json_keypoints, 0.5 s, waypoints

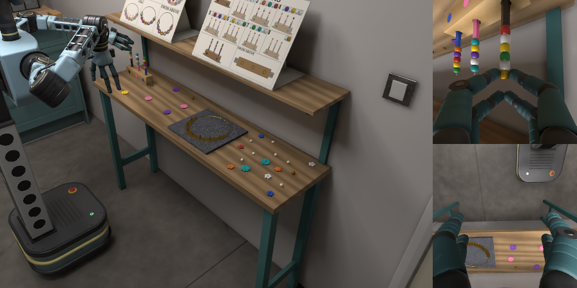R 251 -350 1071, 0 0 -100, 0 100 0, 112, tips 19 -66 131, 19 66 131, -19 66 131, -19 -66 131. L 650 163 973, 72 -51 -47, 58 82 0, 11, tips 18 13 131, 19 -14 132, -19 -8 129, -19 6 129. Base. Camera -286 -1594 1706, 54 61 -58, 75 -66 1
{"right": {"points": [251.8, -350.9, 1191.1, 251.2, -416.2, 1070.8, 251.5, -284.5, 1071.4], "thumb": [18.5, -65.9, 131.1], "index": [18.6, 65.7, 131.2], "middle": [-18.6, 65.7, 131.2], "ring": [-18.6, -65.7, 131.2]}, "left": {"points": [563.4, 224.2, 1030.1, 658.5, 175.8, 973.1, 640.9, 150.8, 973.2], "thumb": [18.1, 12.6, 130.8], "index": [18.6, -14.1, 131.5], "middle": [-18.6, -8.2, 128.9], "ring": [-18.6, 6.1, 128.9]}, "base": [0.0, 0.0, 0.000]}

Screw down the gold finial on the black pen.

{"right": {"points": [250.8, -350.0, 1191.4, 250.8, -416.0, 1071.5, 250.7, -284.3, 1071.4]}, "left": {"points": [563.8, 224.9, 1031.2, 663.2, 182.0, 974.5, 636.3, 144.5, 974.6], "thumb": [18.1, 21.2, 130.8], "index": [18.6, -21.2, 131.5], "middle": [-18.6, -20.1, 130.5], "ring": [-18.6, 20.4, 130.5]}, "base": [0.0, 0.1, 0.000]}
